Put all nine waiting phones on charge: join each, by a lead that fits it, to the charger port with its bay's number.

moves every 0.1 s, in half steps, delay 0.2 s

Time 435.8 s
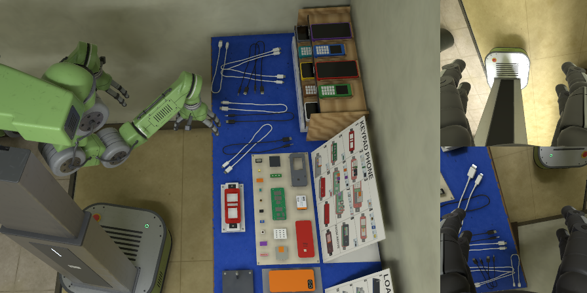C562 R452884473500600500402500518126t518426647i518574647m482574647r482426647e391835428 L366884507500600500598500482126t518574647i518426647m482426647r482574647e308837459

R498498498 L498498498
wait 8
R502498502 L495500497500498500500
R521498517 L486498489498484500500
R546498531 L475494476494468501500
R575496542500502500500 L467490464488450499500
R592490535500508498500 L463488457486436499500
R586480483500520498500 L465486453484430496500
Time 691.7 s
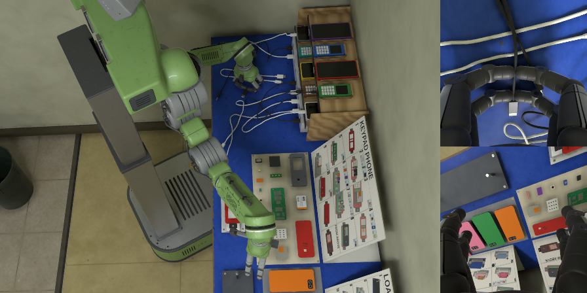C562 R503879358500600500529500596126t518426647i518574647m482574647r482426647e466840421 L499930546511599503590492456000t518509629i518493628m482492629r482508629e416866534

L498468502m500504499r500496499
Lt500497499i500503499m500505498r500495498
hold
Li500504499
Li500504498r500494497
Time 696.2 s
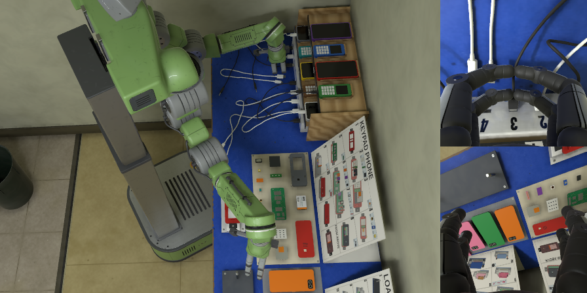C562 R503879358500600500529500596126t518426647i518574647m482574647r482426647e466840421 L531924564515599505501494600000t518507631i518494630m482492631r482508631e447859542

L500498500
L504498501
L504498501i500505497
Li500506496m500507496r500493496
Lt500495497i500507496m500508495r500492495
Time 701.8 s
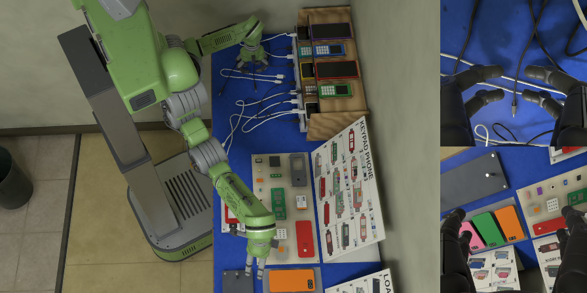C562 R503879358500600500529500596126t518426647i518574647m482574647r482426647e466840421 L503925563500600500600500509024t519520631i518480631m482480631r482520631e429862540

hold
hold
L500502482508500500500t500497500i500501500m500501500r500499500
L502504464518500502500t500497499
L502506455522498503500t500496498i500505498m500505498r500495498
L504508454522498501500t500501500i500501500m500501500r500499500
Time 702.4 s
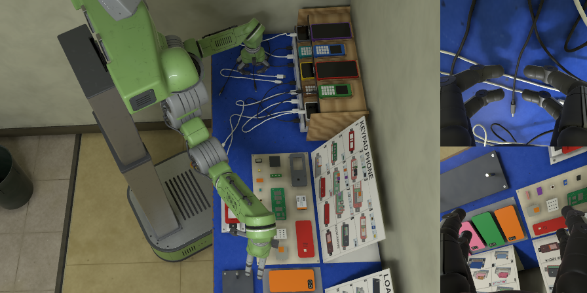C562 R503879358500600500529500596126t518426647i518574647m482574647r482426647e466840421 L503925559499600507600500510021t519518631i518481631m482481631r482519631e429862538

L503512462518500500500t500499500i500503499m500504499r500496499
L502516472512500501500t500500501i500501501m500501501r500499501
L502518484506500501500t500499499i500502499m500502499r500498499
L499518494502500500500t500496498i500507497m500506497r500494497
L496512499t500499501i500500501m500500501r500500501
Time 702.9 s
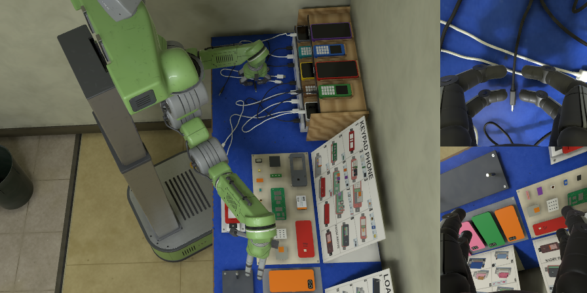C562 R503879358500600500529500596126t518426647i518574647m482574647r482426647e466840421 L505929551498598521599500510016t519516630i518484630m482484630r482516630e429863533

hold
Lm500496503r500504503
Lt500501500r500504502
Lt500495500i500505500m500503502r500497502
Lt500494500m500504501r500496501
Li500505500
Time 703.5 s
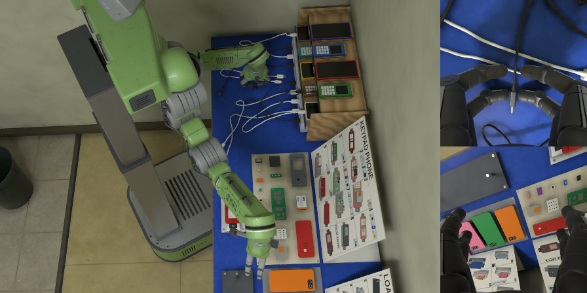C562 R503879358500600500529500596126t518426647i518574647m482574647r482426647e466840421 L505930550498598521599500510015t519515631i518485631m482486630r482514630e429863533

Lt500496500i500505500
Lt500496500i500505500m500499501r500501501
Lt500496500i500505500
Lt500501499i500501499m500501500r500499500
Lt500500498i500503497m500504498r500496498
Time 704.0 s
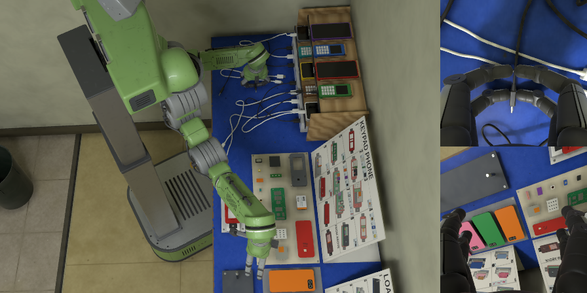C562 R503879358500600500529500596126t518426647i518574647m482574647r482426647e466840421 L505930550498598521599500510000t519507631i518493631m482489630r482511630e429863533

L496496501i500502498m500503499r500497499
L496484501t500497498i500505497m500506497r500494497
L500466500
L498452500t500499500i500501499m500502499r500498499
L498458500
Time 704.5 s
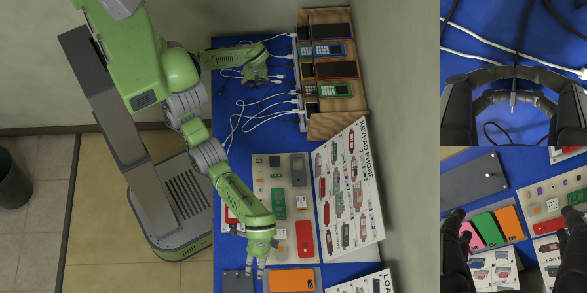C562 R503879358500600500529500596126t518426647i518574647m482574647r482426647e466840421 L505927550498598521599500510000t519507629i518495629m482489630r482510630e429863533

L498480502
hold
hold
hold
hold
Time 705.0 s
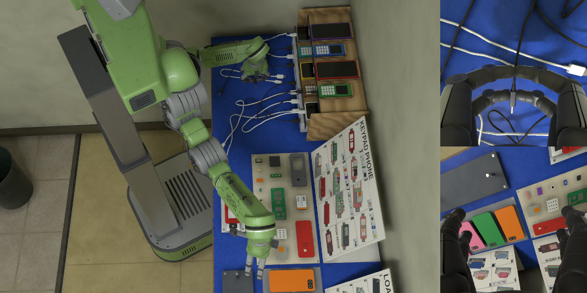C562 R503879358500600500529500596126t518426647i518574647m482574647r482426647e466840421 L505921550498598521599500510000t519507630i518494629m482489630r482511630e429862533

L473500512496516499500
L446500529490532500500
L428502545485544501500
L421504560484550500500
L426506573487550503500
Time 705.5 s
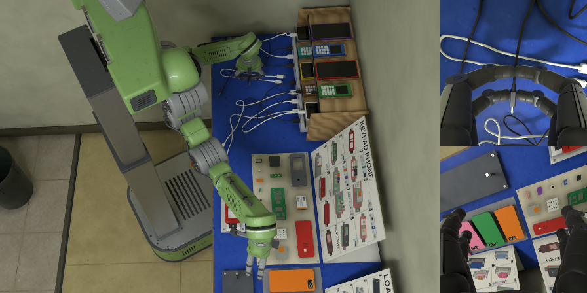C562 R503879358500600500529500596126t518426647i518574647m482574647r482426647e466840421 L496922556502599515599500489000t519507630i518494629m482489630r482511630e418863534

L436506582491548504500
L446508586493544503500
L452512586497540503500
L464516568500528502500
L479522549502516500500
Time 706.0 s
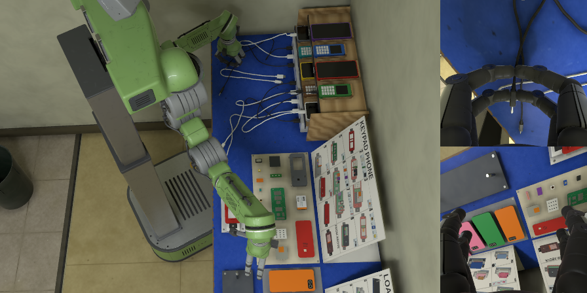C562 R503879358500600500529500596126t518426647i518574647m482574647r482426647e466840421 L479924577504600504586499449000t519507630i518494629m482489630r482511630e410863535

L487530532
L491528521
L493518511t500502500i500499500m500501500r500499500
Lt500506500i500494500m500497500r500503500
Lt500508501i500491501m500495500r500505500
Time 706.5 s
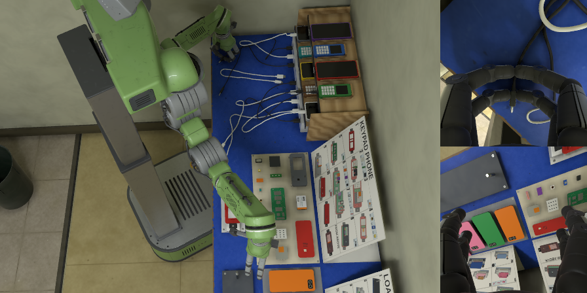C562 R503879358500600500529500596126t518426647i518574647m482574647r482426647e466840421 L475930585504600505582500443000t519508630i518493630m482489630r482511630e412863536

Li500492501m500495500r500505500
L498500500i500495501
Lt500502500
hold
hold
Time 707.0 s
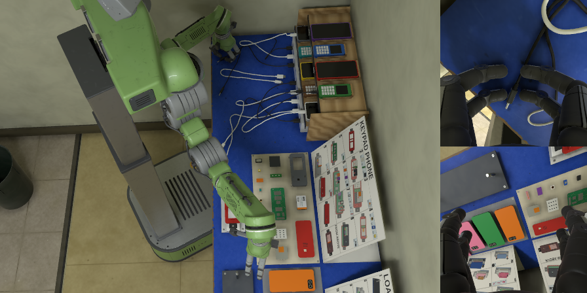C562 R503879358500600500529500596126t518426647i518574647m482574647r482426647e466840421 L475930585504600505582500443016t519516631i518484631m482483630r482516630e411864536

hold
L498480502
L500460500t500502500i500497500m500498500r500502500
L505450497500490500500t500503500i500496500m500497500r500503500
L511450488500474502500t500503500
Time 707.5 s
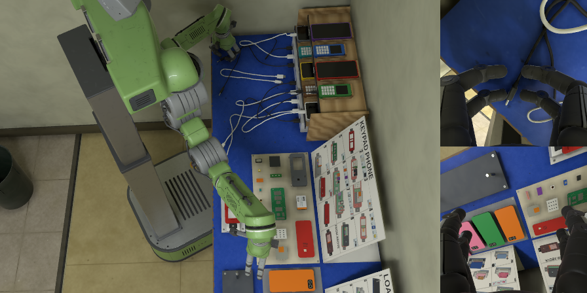C562 R503879358500600500529500596126t518426647i518574647m482574647r482426647e466840421 L476926585504600505582500443018t519517631i518483631m482483630r482517630e411863536

L523448479498452502500r500502500
L533450471498434502500
L537450465498424502500
L537452461496422499500
L538450459496422499500
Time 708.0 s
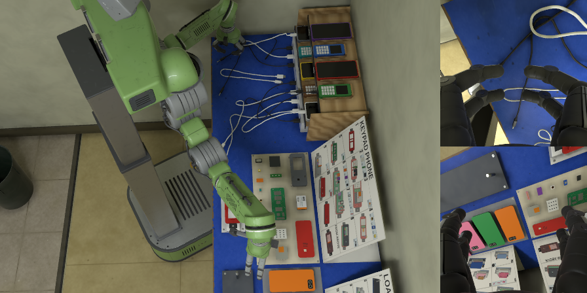C562 R503879358500600500529500596126t518426647i518574647m482574647r482426647e466840421 L482912579500600505599500487024t519520631i518480631m482480630r482520630e416860538

L536450459496422499500
L538450457496422499500
L539452455496422499500
L539458454496424499500
L540472452496424499500e533482499
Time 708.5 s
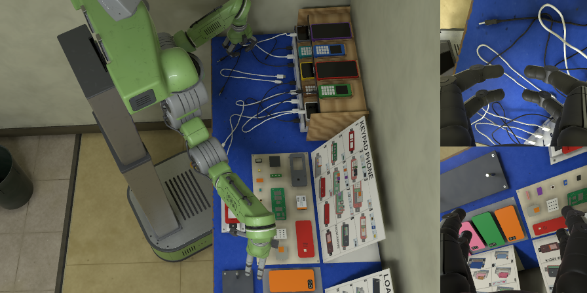C562 R503879358500600500529500596126t518426647i518574647m482574647r482426647e466840421 L493899567499600503582499558024t519520631i518480631m482480630r482520630e424857539

L537516455498428500500e520496494
L534564460498436498500
L528596465498446498500
L525602471499452496500
L520594476499460496500
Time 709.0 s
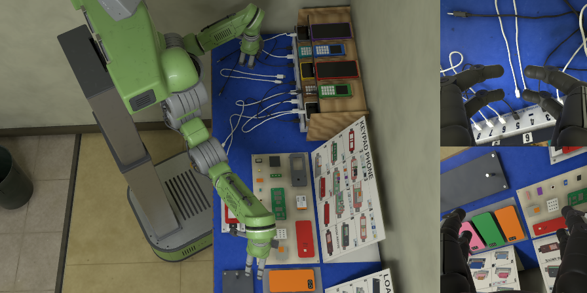C562 R503879358500600500529500596126t518426647i518574647m482574647r482426647e466840421 L504908555498600501532500595024t519520631i518480631m482480630r482520630e431860538

L517572481499470496500
L507540489499484496500
hold
hold
hold
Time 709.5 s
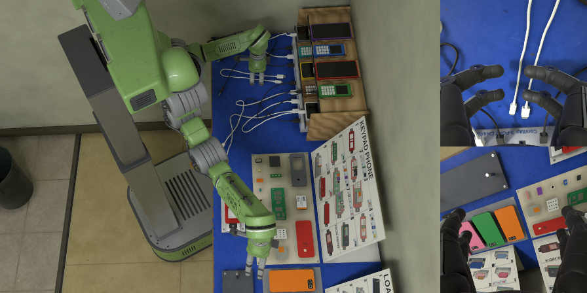C562 R503879358500600500529500596126t518426647i518574647m482574647r482426647e466840421 L507924550500600500509500600024t519520631i518480631m482480630r482520630e432864537

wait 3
L498500502
hold
L498500502
hold
hold
L513510505504506499500t500494500i500505500m500505500r500495500
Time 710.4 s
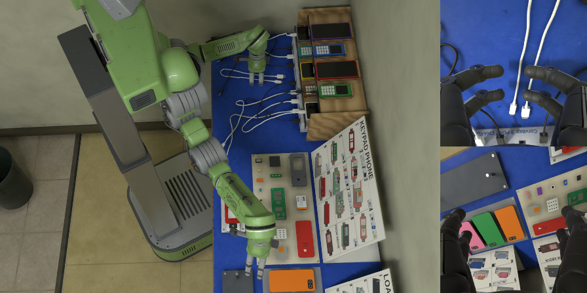C562 R503879358500600500529500596126t518426647i518574647m482574647r482426647e466840421 L507924551500600500509500600024t519520631i518480631m482480630r482520630e431864537

L527522508508514500500
L529526507508514500500i500505500m500505500r500495500
L521524505507510497500t500499499i500503498m500503498r500497498
L512522503t500494496i500511494m500510494r500490494
L502518500t500501500i500502500m500502500r500498500
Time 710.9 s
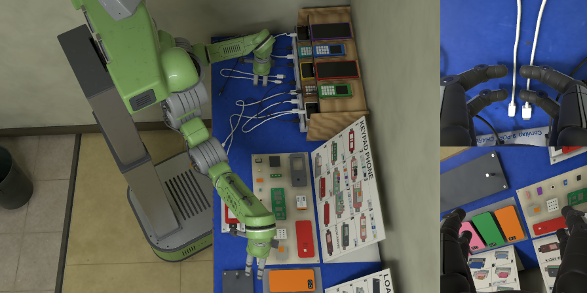C562 R503879358500600500529500596126t518426647i518574647m482574647r482426647e466840421 L513929552501600505518495598013t519514630i518486630m482486630r482515630e437863537

L498510500t500497499i500507498m500507498r500493498
Lt500503502i500495503m500495503r500504503
Lt500502502i500494503m500495503
Li500492504
Lt500495501i500502502m500503502r500497501
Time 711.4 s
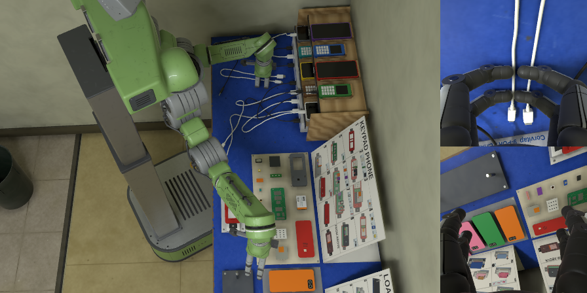C562 R503879358500600500529500596126t518426647i518574647m482574647r482426647e466840421 L514932552502600506519494598007t519513630i518490629m482489629r482511629e437863537

hold
Lt500495500
Lt500496500i500504501m500504501r500495500
Lt500496500i500504501m500504501
Li500504501m500504501r500495500
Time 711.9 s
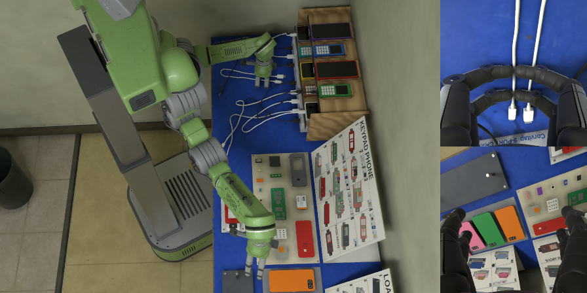C562 R503879358500600500529500596126t518426647i518574647m482574647r482426647e466840421 L514931552502600506519494598000t519507630i518492630m482493630r482508630e437863537

Lt500496500i500505501m500505500r500494500
Lt500500499i500501500m500506499
Lt500493495i500511493m500511493r500488492
Lt500486489i500521485m500521484r500479483
Lt500480484i500527477m500528476r500472475
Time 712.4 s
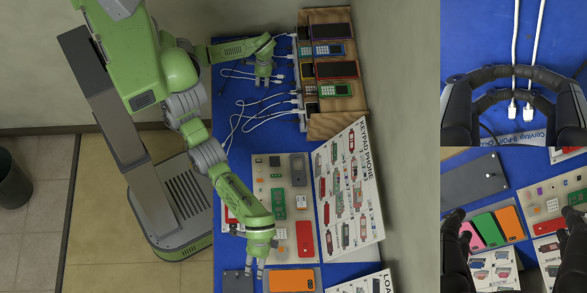C562 R503879358500600500529500596126t518426647i518574647m482574647r482426647e466840421 L514931552502600506519494598000t519507632i518493631m482493632r482507632e437863537

Li500527478
L494502501r500473477
L488494499m500527478
L482486498
L480478498
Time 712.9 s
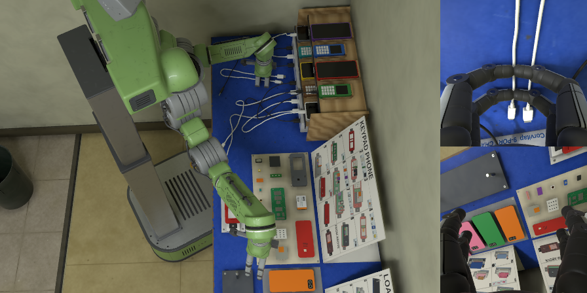C562 R503879358500600500529500596126t518426647i518574647m482574647r482426647e466840421 L513931552501600506519494598000t519506632i518493631m482494631r482506631e436864537

L480472496m500527477
L487462495
L494466499
hold
L500496502
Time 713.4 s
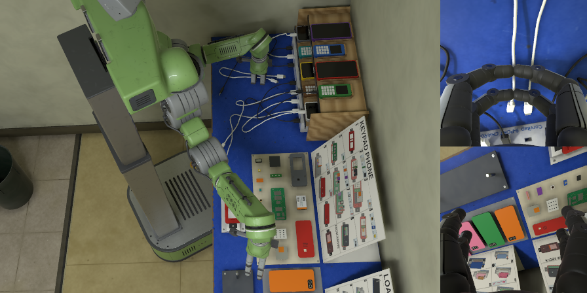C562 R503879358500600500529500596126t518426647i518574647m482574647r482426647e466840421 L510923551502600506518494598000t519506632i518493631m482494631r482506631e433864536

hold
hold
hold
hold
L496498499
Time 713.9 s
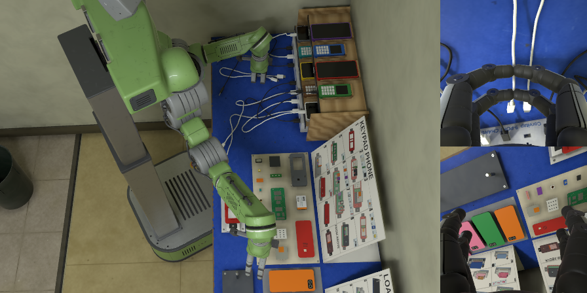C562 R503879358500600500529500596126t518426647i518574647m482574647r482426647e466840421 L510923551501600506518494598000t519506632i518493631m482494631r482506631e433864536

hold
hold
hold
hold
L491496496498518500500
L483494492498536502500
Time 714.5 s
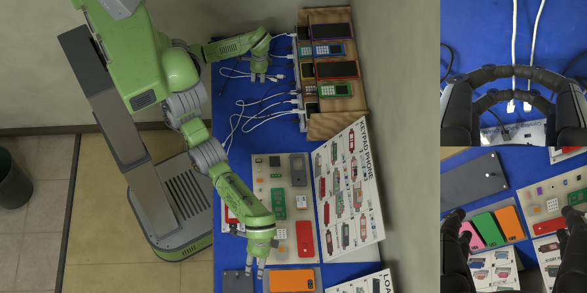C562 R503879358500600500529500596126t518426647i518574647m482574647r482426647e466840421 L510922551501600506519494598000t519506632i518493631m482494631r482506631e433864536

L477492491496550501500
L474492488495560503500
L473492486495566503500
L471494483497566503500
L471496483498566502500
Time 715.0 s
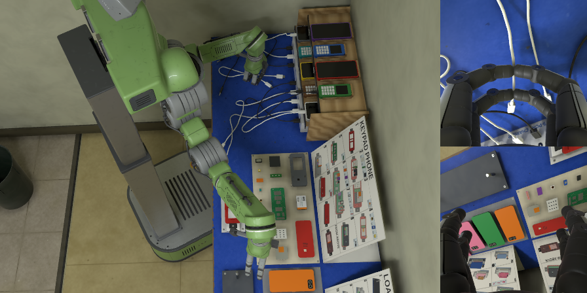C562 R503879358500600500529500596126t518426647i518574647m482574647r482426647e466840421 L505921548501600501562498578000t519506632i518493631m482494631r482506631e428864535

L471496483498566502500
L469498481500566502500
L469500481500566500500
L468502480500566500500
L466504480500566500500
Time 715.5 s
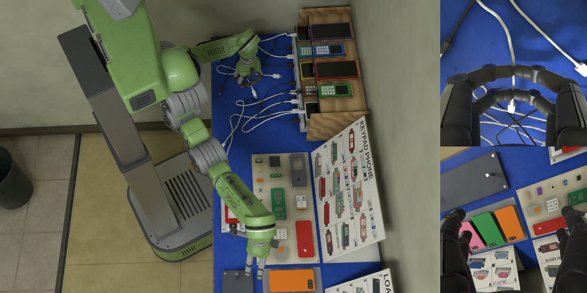C562 R503879358500600500529500596126t518426647i518574647m482574647r482426647e466840421 L497920542500600500596500527000t519506632i518493631m482494631r482506631e420864534

L464508479500566500500
L464510479500566500500
L468514480500564500500
L473518486500560500500
L478522489500546502500
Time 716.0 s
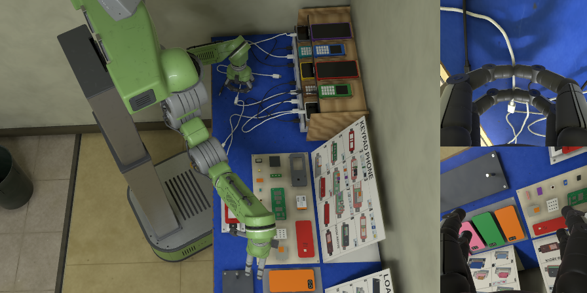C562 R503879358500600500529500596126t518426647i518574647m482574647r482426647e466840421 L488922537501600500594500466000t519506632i518493631m482494631r482506631e411864532

L481526492500528502500
L480532496498514500500
L480530498m500527477
L488518499t499487489i500520485m500519484r500480484
L494506499t499500495i500504495m500504494r500496494
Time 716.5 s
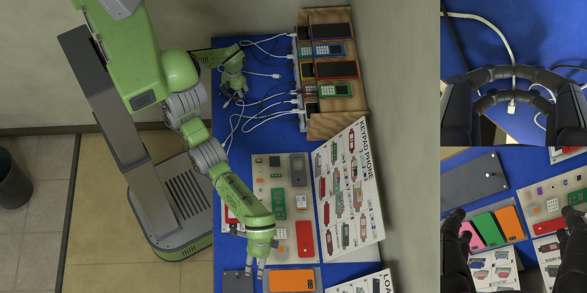C562 R503879358500600500529500596126t518426647i518574647m482574647r482426647e466840421 L483930534500600500583500444000t519506632i518493631m482494631r482506631e406865532

Lt500508499i500493500m500492499r500508499
Lt500509499i500490500m500490499r500510499
Lt500509501m500490501r500510501
Lt500503501m500495501r500505501
Li500499500m500499500r500501500
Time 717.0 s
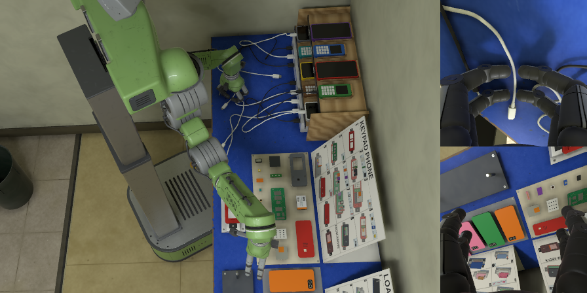C562 R503879358500600500529500596126t518426647i518574647m482574647r482426647e466840421 L482931534500600500583500444014t518515630i518486630m482485630r482515630e405865532

Lt500499500m500501500r500499500
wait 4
L500500502
hold
hold
hold
L500480502
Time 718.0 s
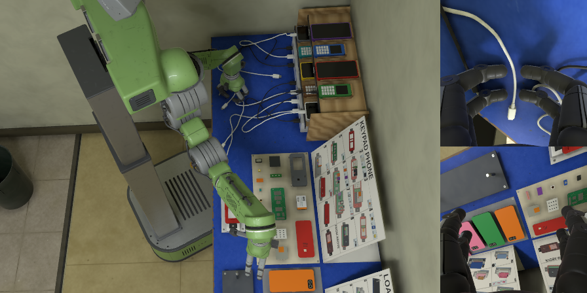C562 R503879358500600500529500596126t518426647i518574647m482574647r482426647e466840421 L483931534500600500583500444015t518516631i518484631m482485630r482515630e405865532

L500460502t500503500i500497500m500497500r500503500
L499444504500496500500t500505500i500496500m500495500r500505500
L502436509500488500500t500504500
L512438521500464500500
L523444534500438502500
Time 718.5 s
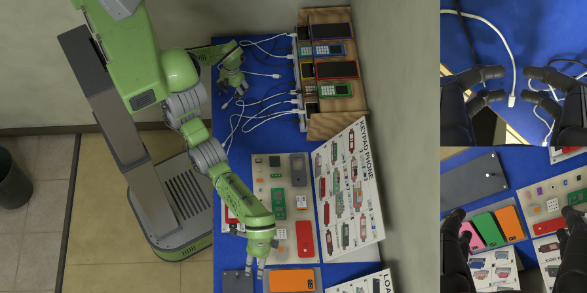C562 R503879358500600500529500596126t518426647i518574647m482574647r482426647e466840421 L483920535501600500585499447023t518520631i518481631m482481630r482519630e406863532

L530450540500424502500
L530454538500422502500
L531454536500424500500
L529454535502424500500
L527454533502422500500
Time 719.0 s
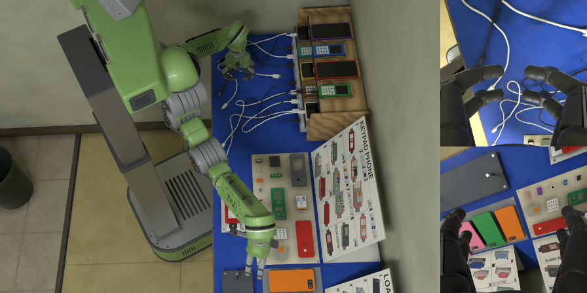C562 R503879358500600500529500596126t518426647i518574647m482574647r482426647e466840421 L491906544501600499599499511024t518520631i518480631m482480630r482520630e416861534

L528454531500422500500
L530462529500424500500
L530478529500426502500e538480513
L529522527500430500500e526498510
L526568522500436500500
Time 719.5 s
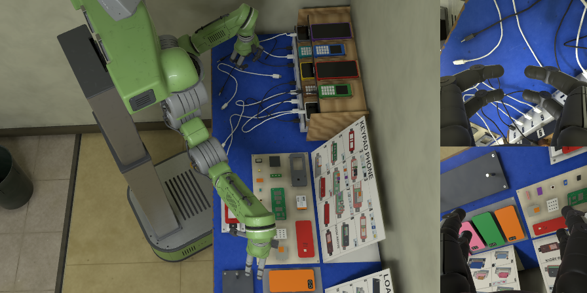C562 R503879358500600500529500596126t518426647i518574647m482574647r482426647e466840421 L499896553500600500566500575024t518520631i518480631m482480630r482520630e428857537

L522598519500442500500
L523602517500448498500
L520594513501458496500
L514570509501468496500
L505538503501482496500
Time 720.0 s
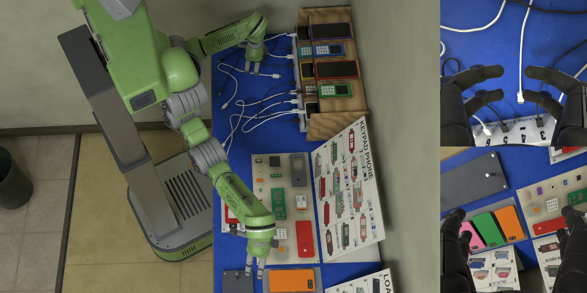C562 R503879358500600500529500596126t518426647i518574647m482574647r482426647e466840421 L507919558499600500520500598024t518520631i518480631m482480630r482520630e433863539

hold
L496502499
hold
L502502502t500496500i500503500m500502500r500498500
L518508500500506500500t500494500i500505500m500505500r500495500
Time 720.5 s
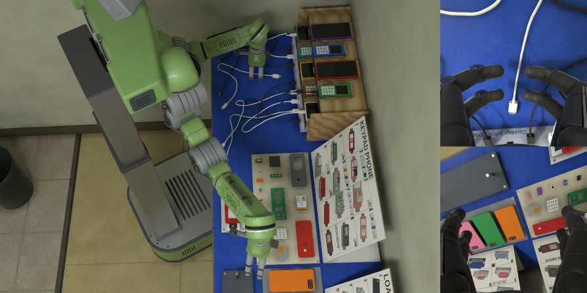C562 R503879358500600500529500596126t518426647i518574647m482574647r482426647e466840421 L507924558500600500512500599024t518520631i518480631m482480630r482520630e433864539

L537516500500510500500
L541522499500510500500t500501500i500501500m500500501r500499500
L537522500500508500500t500499499i500504498m500503499r500497499
L521522499498506498500t500499500i500501500m500502500r500498500
L506520499t500499499i500503499m500503499r500497499
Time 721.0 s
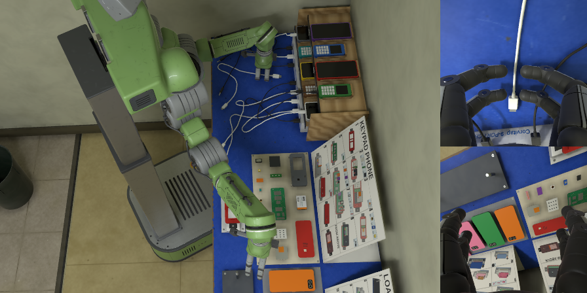C562 R503879358500600500529500596126t518426647i518574647m482574647r482426647e466840421 L516929558499600500519500598015t518516630i518485630m482483631r482516630e442862541

L498514500t500497498i500506497m500507497r500494497
Lt500500501i500499501m500500501r500500501
L498502502500500500500
Lm500497502r500503503
Lt500497501i500504501m500504501r500496501
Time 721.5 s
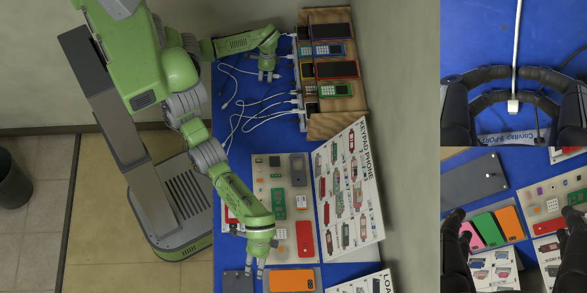C562 R503879358500600500529500596126t518426647i518574647m482574647r482426647e466840421 L518931558500600500520500598010t518513630i518488629m482488630r482513630e443861541

Lt500496501i500504501
Lt500496500i500504500r500495500
L496504499t500496500i500505500m500505500r500495500
Lt500497500m500505500r500495500
Lt500497500i500504500m500499500r500501500
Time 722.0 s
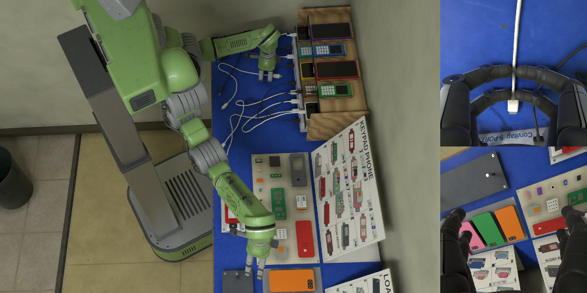C562 R503879358500600500529500596126t518426647i518574647m482574647r482426647e466840421 L518931558501600500520500598001t518509630i518492630m482491630r482509630e443861541

Lt500496500i500505500m500499500r500501500
hold
Lt500499499i500502499m500503499r500497499
Lt500496497i500506496m500507497r500493497
Li500507496
Lt500496498i500506497
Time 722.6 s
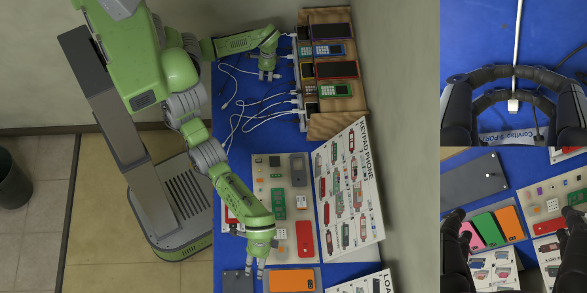C562 R503879358500600500529500596126t518426647i518574647m482574647r482426647e466840421 L518931558500600500520500598000t518507631i518493631m482492631r482509631e443861541

L494498501
L487484501
L487466501
L492452500
L496458501
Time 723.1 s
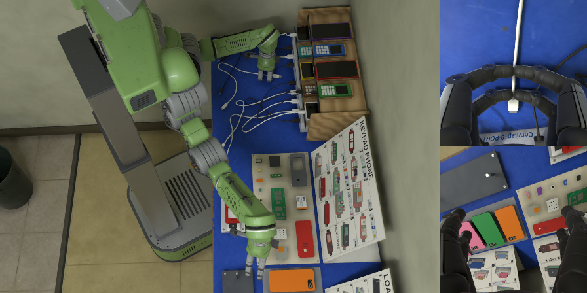C562 R503879358500600500529500596126t518426647i518574647m482574647r482426647e466840421 L517929558500600500520500598000t518507631i518493631m482492631r482508631e441862540

hold
L498496502
hold
L498498500
L501500496500496500500
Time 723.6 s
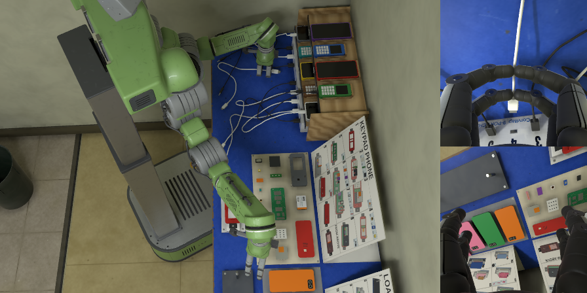C562 R503879358500600500529500596126t518426647i518574647m482574647r482426647e466840421 L516923558500600500520500598000t518507631i518493631m482492631r482508631e441861540

L512502491499488496500
L524504483500478492500
L534504477500472492500
L536504477500474492500
L533502489499484494500
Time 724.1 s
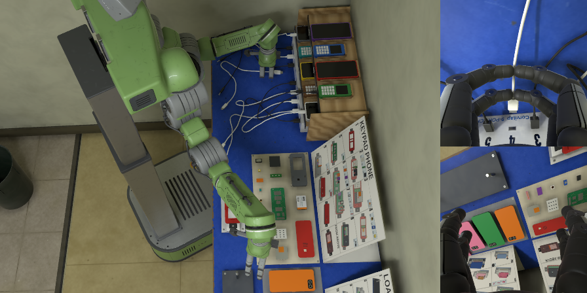C562 R503879358500600500529500596126t518426647i518574647m482574647r482426647e466840421 L520923555503600500508500600000t518507631i518493631m482492631r482508631e443861539

L526500496
hold
hold
L498498502
hold
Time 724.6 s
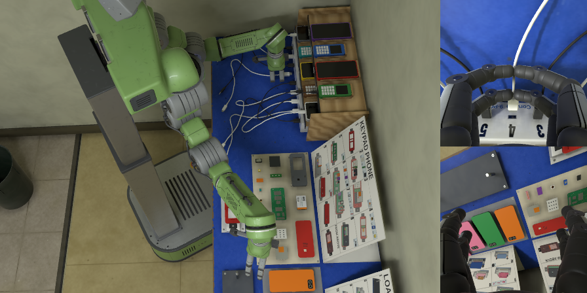C562 R503879358500600500529500596126t518426647i518574647m482574647r482426647e466840421 L527924552506600500498500600000t518507631i518493631m482492631r482508631e447859539

hold
hold
L504496501500500498500
L510494500
L513496499
L510500500
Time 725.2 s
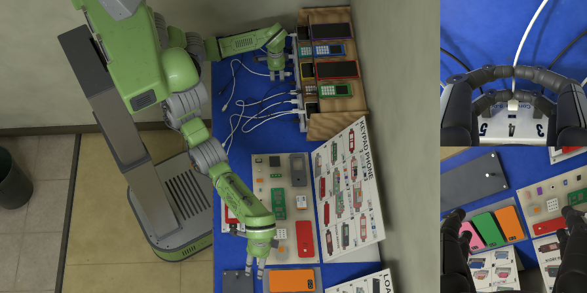C562 R503879358500600500529500596126t518426647i518574647m482574647r482426647e466840421 L528924553507600500498500600000t518507631i518493631m482492631r482508631e448859539

L506504501
L506502501
hold
hold
hold
